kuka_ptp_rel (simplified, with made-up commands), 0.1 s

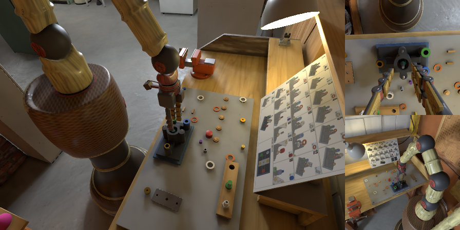R joints 42 6 42 103 0 29 -3, 369 -307 947, 0 0 -100, 64 77 0, 44. Torso joints 294. Base. Camera 244 -775 1522, 17 65 -74, 94 -34 -8

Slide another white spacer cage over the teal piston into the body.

PTP_REL {A1 0.60, A2 1.94, A3 -0.62, A4 -2.25, A5 -0.02, A6 0.94, A7 -0.58}
